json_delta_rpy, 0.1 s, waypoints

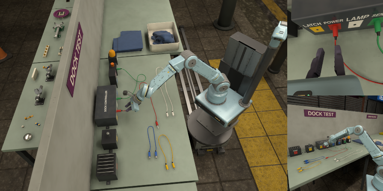R 732 -252 83, 64 -36 -67, -49 -87 0, 26. Base. Camera 1163 557 1297, -37 -52 -77, -78 62 -5

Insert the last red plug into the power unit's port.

{"arm": {"position": {"x": -20.8, "y": 16.5, "z": 20.8}, "rotation": {"roll": -1.4, "pitch": -3.1, "yaw": 11.5}}, "base": {"forward": 0.0, "left": -0.1, "turn_left": -0.1}}
